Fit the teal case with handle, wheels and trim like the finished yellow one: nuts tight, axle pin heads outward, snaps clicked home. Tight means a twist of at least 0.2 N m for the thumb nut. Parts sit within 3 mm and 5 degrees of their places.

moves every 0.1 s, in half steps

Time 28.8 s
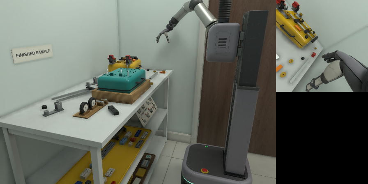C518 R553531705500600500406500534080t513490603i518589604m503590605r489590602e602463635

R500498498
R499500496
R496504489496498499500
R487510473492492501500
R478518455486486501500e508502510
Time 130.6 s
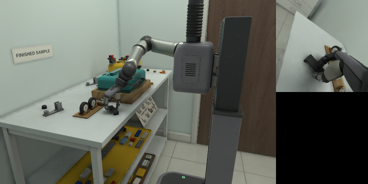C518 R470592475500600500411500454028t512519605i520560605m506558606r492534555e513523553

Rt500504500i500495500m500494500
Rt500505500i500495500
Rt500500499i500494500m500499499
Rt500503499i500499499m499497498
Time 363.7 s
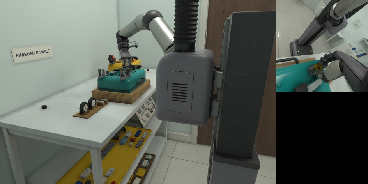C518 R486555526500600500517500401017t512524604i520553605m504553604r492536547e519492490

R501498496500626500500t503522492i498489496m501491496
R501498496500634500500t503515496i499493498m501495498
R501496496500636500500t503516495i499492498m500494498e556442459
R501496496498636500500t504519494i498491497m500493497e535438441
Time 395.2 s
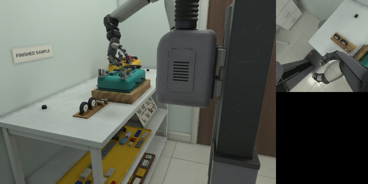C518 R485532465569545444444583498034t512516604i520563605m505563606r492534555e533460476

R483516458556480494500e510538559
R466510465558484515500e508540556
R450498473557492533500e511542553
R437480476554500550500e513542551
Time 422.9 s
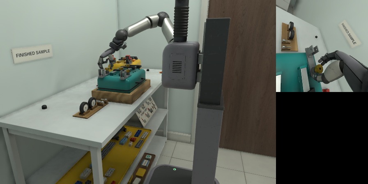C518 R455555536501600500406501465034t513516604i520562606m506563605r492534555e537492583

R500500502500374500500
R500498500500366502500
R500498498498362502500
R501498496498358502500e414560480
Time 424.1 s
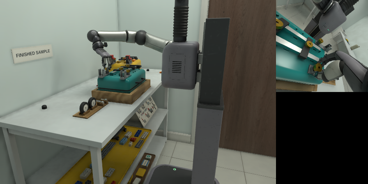C518 R455555537500600500572500430021t513521605i521555606m506555605r492534555e505516573

Rt501513496i498492497m499496497r500500497
Rt502515496i498491497m499494498
Rt502515496i499490497m500494499r500500497
hold
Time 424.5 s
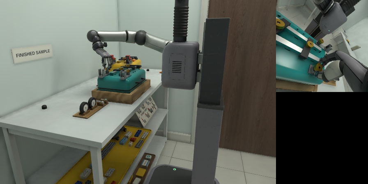C518 R455555537500600500572500431018t512523604i520554605m505553604r492534552e505516573

Rr500500498
Rt502510497i498492498m500497499r500500498
Rr500500498
Rr500500498
Rr500501498
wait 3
Rr500501499
R502498498
hold
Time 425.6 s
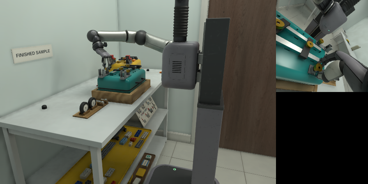C518 R455555537500600500572500431018t512523604i520554606m505553604r492535547e505516573

hold
R502498500500544500500t502514496i499491497m500496498r500501500
R502498500500588500500t503521493i498488496m499493497
R502498500500622500500t503522493i498487496m499492497
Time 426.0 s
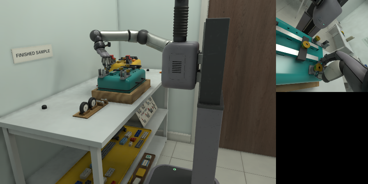C518 R455555537500600501550501413017t511523604i520554605m505553604r492536547e509515577

R502498498500630500500t504525491i498485495m499490496
R502498498498610500500t505527489i498484494m500489495e579488559
R502498498498582500500t506528489i497483494
R502498498498562500500t506525490i497485494m500490495
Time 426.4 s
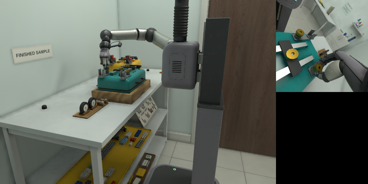C518 R455555537500600500493500400016t510524604i521553606m505553604r492536547e521512587

R503498496500552500500t507521492i497488495m500491496
R503498496500548500500t506517494i498490496m500493497
R503498496500552500500t506515496i498491497m500495498
R502498498502576500500t505514496
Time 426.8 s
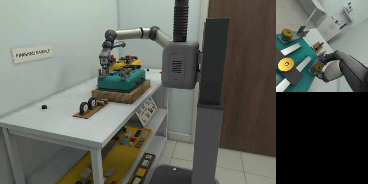C518 R455555537500600500468500405017t512523604i520553605m505553604r492536547e527510589

R502498498502604500500t505517495i498489497e560450505
R503498496500620502500m499494498
R503498494500624502500t504522492i498486495m499492496
R503498494498624502500e535370419
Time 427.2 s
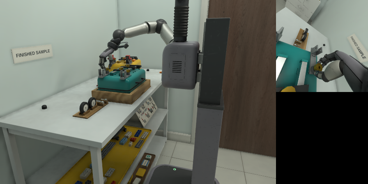C518 R455555537501600501414501449017t512524604i520553605m505552604r492536547e536499588

R503498494500622502500m500492497
R503498496500626502500t505523492e507364351
R500498500502632502500
R500498502502638502500t506522492e476418331
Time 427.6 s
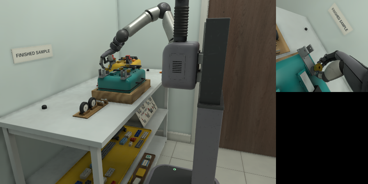C518 R455556537502600499402502518016t512524604i521553605m505552604r492536547e537478567

R500496502504640503500t505520493i498488496m500493497
R498496500504640503500t505518494i498489496m500494498e450476359
R498498500504640503500t504517494m500496498
R498498498502640502500t503516495i498490497e433516396
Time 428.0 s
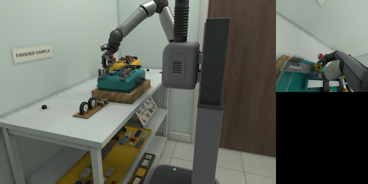C518 R455555537501600500437501577017t513523604i521553605m505552604r492536547e530471542

R501498496502640500500
R501498496500640500500t504518494e425544434
R501498496500640500500t504519494i497489496m500495498
R500498498500640500500t502510497i498494498m500497499e423558468
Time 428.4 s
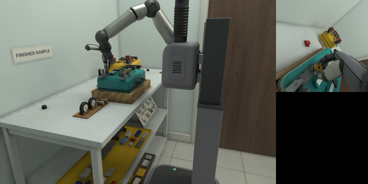C518 R455556537499600500522501598017t513523604i520553605m505552604r492536547e518477530

R500498498500640498500t500501500i500499500m500499500
R500498498500618498500t500498500i501501500m500501500
R500498498500576498500t501498500i501503500m500503500
R500498498500516498500t501497500i500504500m500504500e489510504
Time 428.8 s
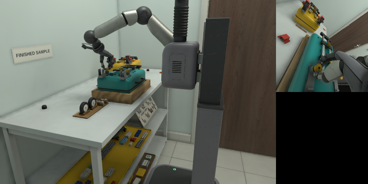C518 R455555537500600500574500568023t512520604i521556606m505555604r492536547e508486528

R502500498500450500500t501495500i500508500m500507500r500499502
R502498498500402500500r500499504e548456503
R502498498500374500500t500498500i499504500m500504501r500499504
R502498498500364500500r500499505e573444525
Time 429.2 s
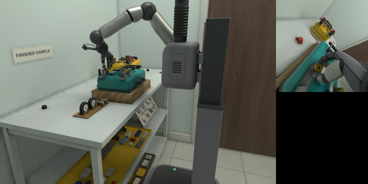C518 R455556537500600500530500595033t512516604i520562606m505561605r492535551e514481528

R500498498502360500500r500499504
R500498498502360500500m500501500r500499503e577452559
R500498498500360500500r500499502
R500498498500360500500
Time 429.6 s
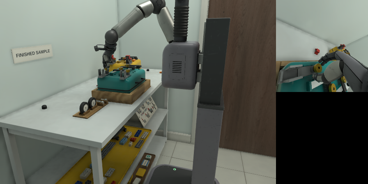C518 R455555537500600500452500588034t512516604i520563606m506562605r492534555e526472536

R500500498500360500500e565492611
R503500496500360500500
R503500496500362500500
R500500498500364500500e535570669
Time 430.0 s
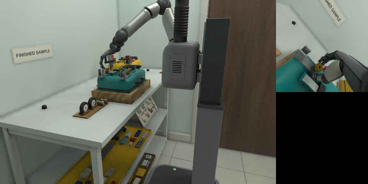C518 R455555537501600500403501526034t512516604i520563606m506563605r492533555e536473556

R500498500500370502500
R500500502500374502500e507630664
R499498504500378502500
R499498504500378502500
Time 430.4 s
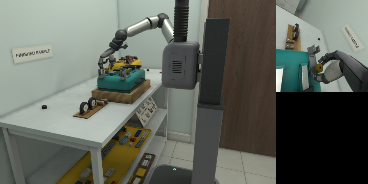C518 R455556537501600500410501456034t512516604i520563606m506563605r492533555e538491583

R500498502500372500500
R500498500498366502500
R500498498498360502500
R500498498498358502500
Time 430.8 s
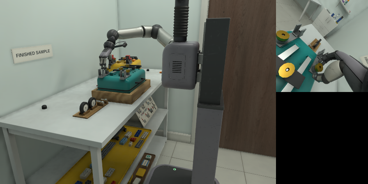C518 R455555537501600501465501406034t512516604i520563606m506563605r492533555e530507590

R501498496498358502500e402544458
R501498496498358502500t500502500i500496500m500498500
R501500496498358500500t500505500i500494500m500495500
R501498496498362500500i500494500
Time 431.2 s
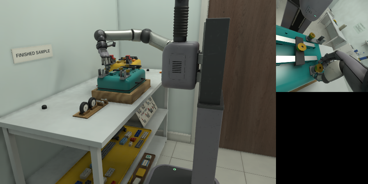C518 R455556537500600501544501410027t513519604i520558606m505559605r492533555e514514581

R503498496498396498500t500504500i500494500m500495500
R503498496500440498500t500504500m500495500
R502498498t500504500m500496500
Rt500503499i500497499m500499499
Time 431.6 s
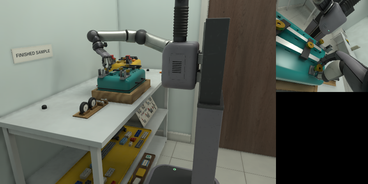C518 R455555537501600500572500431020t513521605i520554606m505555606r492533555e506515573

Rt501515496i499491497m499494497r500501498
Rt502525491i498486495m499489495r500500497
Rt503529488i498485494m499487494
Rt503530487i497483494m500485494r500500498
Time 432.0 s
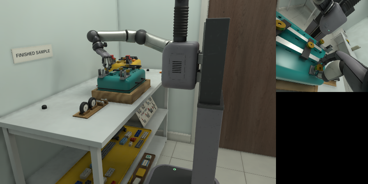C518 R455556537501600500573500431016t513524604i520552605m504554604r492534553e505515573

Rt502529488r500500498
Rt502527488i497484494m500486494r500500498
Rt501524490i498486495m499489495r500500498
Rt501519494i499490497m499492497r500500498
Rt500513496i499492497m500494498r500500498
Rt500510497i499494498m500496498r500501498
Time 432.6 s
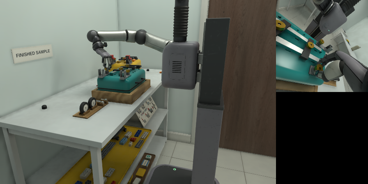C518 R455555537501600500572500431017t513524604i520552606m505554605r492534549e505514573

Rt499507498i499495498m500497499
R500498498500502500500t499508498m500496499
R500498498500534502500t500512497i499493498m500494498r499501499
R500498498500578502500t501519494i498490497m500491496e547500553
R500498498500616502500t501521493i498489496m500490496
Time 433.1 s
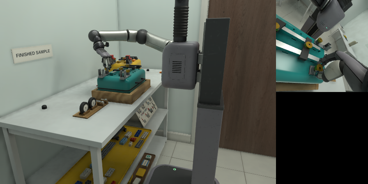C518 R455556537500600501560501420017t512523604i520552605m505554605r491535547e508514576

R500498498500634500500r500501500
R500498498500640500500t502519494
R498498500500642500500i498490497e600472557
R498498500498642502500t503518494m499490496
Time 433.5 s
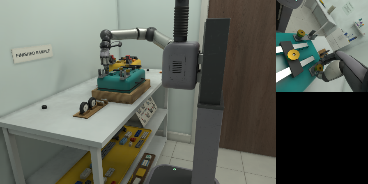C518 R455556537500600502488502401016t511524604i521552605m506555605r491536547e523511587

R498498502498640502500t503516495i498491497m499492497
R500498500498636502500t502513496i498491497m499492497
R500498500498630502500t502512497i498492498m500493498
R500500500498626502500t502511497m500492497
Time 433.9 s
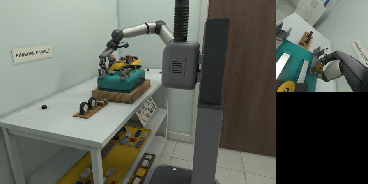C518 R455555536501600501427502431017t512524604i521552606m505555605r491536547e536499588

R500500500500624502500m500493497
R500498502500624502500t502509498i499494498m499494498
R502498502502630502500
R501498504502636502500e483410312
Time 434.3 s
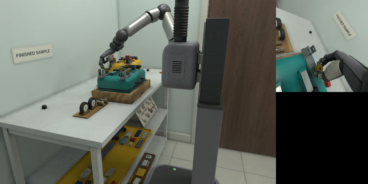C518 R455556536502600499400502504017t512523604i521552606m505555605r491536547e538477566

R501498504504640503500
R501498504504642503500e456476350
R502498502504642503500t502510497m500494498
R502498500502642500500e435518397
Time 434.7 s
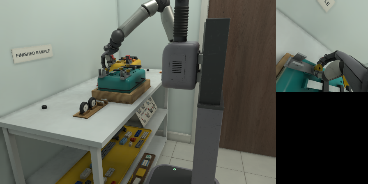C518 R455555537501600500426501567018t513523605i521552606m505554605r491536547e531470539

R504498499502640500500e428534424
R505498497500640500500t501512497i498493498e419546463
R505498497500638500500t501515495i498492497m500493497e418554483
R505498497500638500500t501510497i499495498m500495498
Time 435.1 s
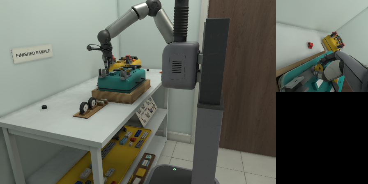C518 R455556537500600499508501600017t513523604i520552606m505554605r491536547e519477530

R503498496500638498500t501502500i500499500m500499500e425562490
R503498494500626498500t501499500i500501500m500501500
R501498494500586498500t501497500i500502500m500502500
R501500494502530500500t500496500i500503500m500503500
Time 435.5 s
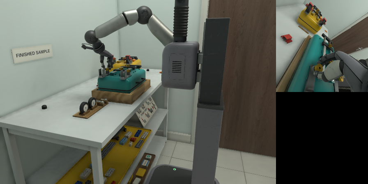C518 R455556537500600500572500570021t513522604i521554606m505557606r491536547e508486529

R501500494502462500500t500494500i500507500m500504500r500500501e516484499
R501498496500408500500i499509499m500505499r500499504
R502498498500376500500r500499504
R502496498500364500500i499503500m500502500r500499504e573442523
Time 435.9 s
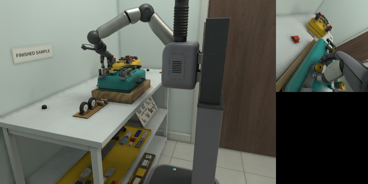C518 R455556537500600500543500591033t513516604i520563605m506562605r491535550e513481529

R502498498500360500500t499500500r500499504
R500498498500360500500i500499500e577452559
R500498498500360500500r500499503
R501498496500360500500e571474590
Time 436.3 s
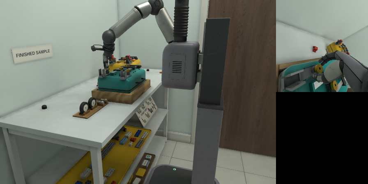C518 R455556537500600500474500597034t512516604i520563605m506563605r491534554e525473537

R501498496500360500500
R501500496500362502500e558510626
R500500498500362502500
R502500498500364502500e538564663
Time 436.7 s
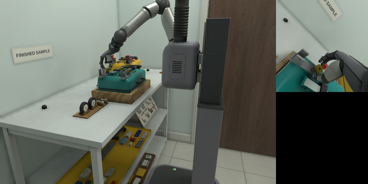C518 R455556536501600500408501539034t512516604i520562605m506563605r491534556e535473556

R500500500500370502500
R500500502500376502500e511616654
R498498502500380502500
R500498502502380502500
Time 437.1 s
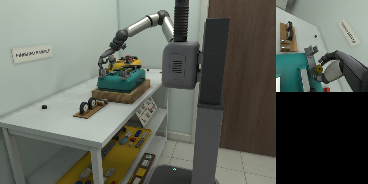C518 R455556536501600500405501468034t512516604i520562605m506563605r491534556e537490581

R500498502500376502500
R500498500500368502500
R500498500500362502500
R500498498498358502500e417566485
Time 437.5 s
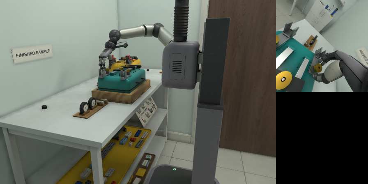C518 R455556537501600501442501419034t512516604i520562605m506563605r491534556e530507590

R501498496498358502500
R501498496498358502500
R501498496498358500500t500505500i500492500m500495500
R503498496498358500500i500491500
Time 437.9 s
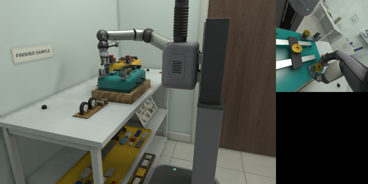C518 R455556537500600501528501404031t512517604i520561605m506562605r491534556e515513582

R503498496498384500500i500496500m500495500e425516430
R503498496500426500500t500504500m500495500
Rt500504500m500495500
R502498500t500504500
